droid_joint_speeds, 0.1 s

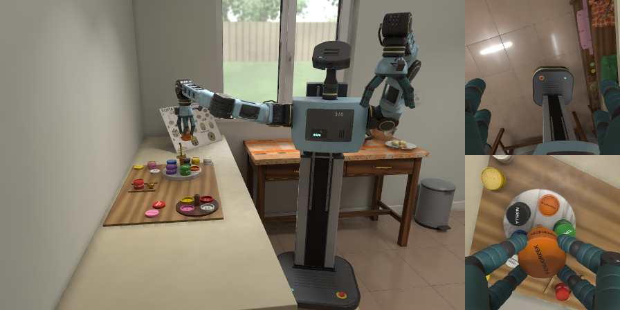R joints 108 44 68 90 78 99 4, 38 -671 228, 0 0 -100, 78 63 0, 27, tips 20 -22 129, 19 22 131, -19 22 130, -19 -24 130. L joints 145 2 -139 41 -25 111 -64, 499 113 454, 0 0 -100, 0 -100 0, 112, tips 19 66 131, 19 -66 131, -19 -66 131, -19 66 131. Torso joints 642. Base. Camera 1574 -183 605, -94 -16 -30, -16 99 0

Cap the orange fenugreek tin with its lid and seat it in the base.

[0.01, 0.02, 0.00, -0.01, 0.00, 0.00, 0.00, 0.89, 0.000, 0.000, 0.000, 0.000, 0.000, 0.000, 0.000, 0.000, 0.000, 0.000, 0.000, 0.000, 0.02, 0.00, 0.00, 0.02, 0.00, -0.01, 0.01, 0.00, 0.000, 0.000, 0.000, 0.000, 0.000, 0.000, 0.000, 0.000, 0.000, 0.000, 0.000, 0.000, 0.000, -0.008, 0.043, 0.00]
